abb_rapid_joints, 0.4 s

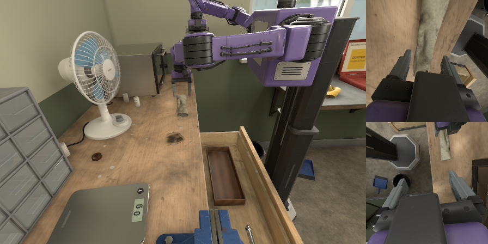R joints 130 76 70 123 -24 -103 -18, 387 -222 442, -3 37 -93, 99 15 3, 94. L joints 89 11 81 89 -63 -96 27, 463 -40 234, 1 1 -100, -98 -17 -2, 68. Torso joints 816. Base. Camera 340 810 592, 13 -84 -53, -99 -11 -5
T_ROB_R: MoveAbsJ [129.8,75.9,70.2,123.5,-23.6,-103.3,-18.5], vmax, fine, tool0;
T_ROB_R: g_MoveTo 93.7;
T_ROB_L: MoveAbsJ [88.7,11.4,80.7,88.8,-62.7,-96.5,27.0], vmax, fine, tool0;
T_ROB_L: g_MoveTo 68.0;
Set_torso [816.4];
Set_base [0.0,0.0,0.0];

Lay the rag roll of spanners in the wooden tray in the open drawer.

T_ROB_R: MoveAbsJ [129.6,76.1,70.5,123.3,-23.4,-103.5,-18.5], vmax, fine, tool0;
T_ROB_L: MoveAbsJ [88.7,10.4,80.7,87.8,-62.0,-96.3,27.1], vmax, fine, tool0;
Set_base [-0.1,0.0,0.0];
